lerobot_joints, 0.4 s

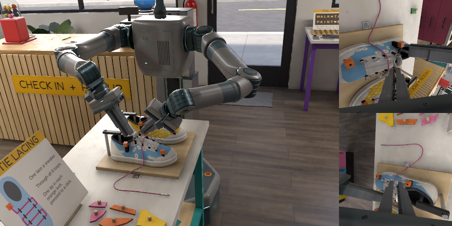R joints 90 6 -87 63 -72 72 -130, 697 137 985, -7 47 -88, 6 -88 -47, 12. L joints 74 43 -69 78 -56 85 -140, 634 179 968, -25 -71 -66, 23 -70 67, 5. Torso joints 677. Base. Camera 1606 740 1574, -82 -38 -43, -40 92 -6
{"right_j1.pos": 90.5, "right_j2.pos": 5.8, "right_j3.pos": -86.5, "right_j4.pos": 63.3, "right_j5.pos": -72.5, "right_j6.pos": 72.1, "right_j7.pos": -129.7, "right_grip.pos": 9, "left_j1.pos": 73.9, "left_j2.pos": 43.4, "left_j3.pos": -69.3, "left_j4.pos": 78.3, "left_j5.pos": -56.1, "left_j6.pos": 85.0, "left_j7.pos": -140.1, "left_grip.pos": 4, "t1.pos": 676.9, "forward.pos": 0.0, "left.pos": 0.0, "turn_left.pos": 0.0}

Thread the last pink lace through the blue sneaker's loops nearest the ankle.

{"right_j1.pos": 90.1, "right_j2.pos": 5.8, "right_j3.pos": -86.9, "right_j4.pos": 64.3, "right_j5.pos": -73.1, "right_j6.pos": 71.1, "right_j7.pos": -128.3, "right_grip.pos": 9, "left_j1.pos": 73.3, "left_j2.pos": 38.7, "left_j3.pos": -68.3, "left_j4.pos": 72.0, "left_j5.pos": -55.9, "left_j6.pos": 88.5, "left_j7.pos": -149.8, "left_grip.pos": 0, "t1.pos": 676.9, "forward.pos": 0.0, "left.pos": 0.0, "turn_left.pos": 0.0}
